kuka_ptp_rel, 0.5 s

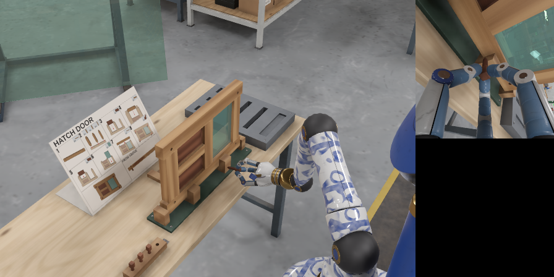R joints 45 58 -4 108 -50 -66 74, 576 -319 43, 95 -3 -30, 13 -87 48, 11, tips 0 -13 146, 10 6 145, -13 7 146. Torso joints 512. Base. Camera -73 875 1286, 43 -65 -63, -84 -55 0

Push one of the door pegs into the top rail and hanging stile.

PTP_REL {A1 9.45, A2 17.53, A3 0.77, A4 -28.38, A5 -6.52, A6 -8.37, A7 8.91}
GRIP(0.3)
SET_thumb({thumb_x -1.0, thumb_y 0.2, thumb_z 0.0})
SET_index({index_x 1.1, index_y -0.1, index_z 0.7})
